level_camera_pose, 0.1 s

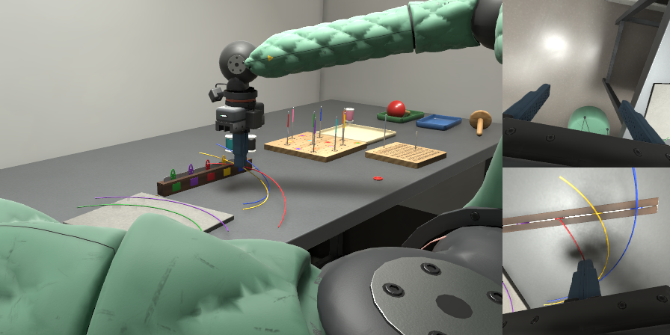R -20 342 1226, 0 100 0, 58 0 81, 0. L -470 229 825, 0 100 0, 72 0 70, 110. Camera 398, 0 28 96, 100 -1 0
R495585557500600500558500581000 L382557456500600500572500570110

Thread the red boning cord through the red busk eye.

R494585557
